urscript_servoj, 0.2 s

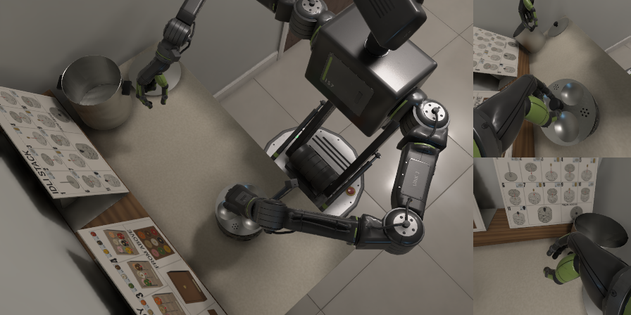R joints 93 85 -95 111 -109 45 -106, 507 -366 190, 24 49 -84, 88 -47 -2, 25, tips 15 27 124, 23 66 125, 6 67 125, -10 40 66, -21 39 59. L joints 96 31 -98 85 116 -56 -37, 510 45 162, -1 3 -100, -12 99 3, 14, tips 17 -27 124, 15 -66 125, 6 -45 63, -10 -42 56, -22 -41 51. Torso joints 419. Base. Camera 761 267 1349, -26 -27 -93, -76 65 2
servoj([1.6238, 1.4781, -1.6509, 1.9395, -1.9070, 0.7809, -1.8461]) # right
rq_move(189) # right
set_thumb([0.015, 0.027, 0.124]) # right
set_index([0.023, 0.066, 0.125]) # right
set_middle([0.006, 0.067, 0.125]) # right
set_ring([-0.010, 0.040, 0.066]) # right
set_little([-0.021, 0.039, 0.059]) # right
servoj([1.6707, 0.5477, -1.7125, 1.4816, 2.0294, -0.9729, -0.6516]) # left
rq_move(219) # left
set_thumb([0.017, -0.027, 0.124]) # left
set_index([0.015, -0.066, 0.125]) # left
set_middle([0.006, -0.045, 0.063]) # left
set_ring([-0.010, -0.042, 0.056]) # left
set_little([-0.022, -0.041, 0.051]) # left
set_torso([0.419])
set_base([0.000, 0.000, 0.0000])

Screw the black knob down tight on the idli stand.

servoj([1.6226, 1.4788, -1.6519, 1.9400, -1.9075, 0.7793, -1.8460]) # right
set_ring([-0.010, 0.040, 0.065]) # right
servoj([1.5997, 0.4348, -1.6091, 1.2459, 2.1718, -1.2818, -1.1746]) # left
rq_move(255) # left
set_thumb([0.017, -0.049, 0.117]) # left
set_index([0.019, -0.043, 0.117]) # left
set_ring([-0.010, -0.043, 0.056]) # left
set_little([-0.022, -0.041, 0.050]) # left
set_base([0.000, 0.000, -0.0001])
